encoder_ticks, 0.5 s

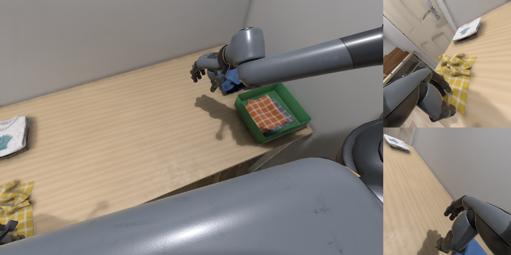R joints 76 87 -102 133 39 -33 59, 504 -172 194, 1 0 -100, 86 51 1, 55, tips 17 11 123, 27 82 125, 6 82 125, -16 83 121. L joints 40 114 -128 122 -29 -44 168, 210 526 36, 1 1 -100, -57 -82 -1, 30, tips 17 -24 124, 26 -70 125, 6 -70 124, -15 -70 121. Torso joints 712. Base. Camera 111 -17 667, 44 -12 -89, -26 -96 0
2912,3043,890,3561,2497,1674,2722,55,17,11,123,27,82,125,6,82,125,-16,83,121,2500,3345,589,3433,1717,1551,3965,30,17,-24,124,26,-70,125,6,-70,124,-15,-70,121,712,0,0,2048

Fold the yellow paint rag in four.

2911,3039,891,3560,2496,1673,2724,55,17,11,123,27,82,125,6,82,125,-16,83,121,2510,3334,606,3438,1744,1550,3926,30,17,-24,124,25,-70,125,6,-70,124,-14,-70,121,712,0,0,2070
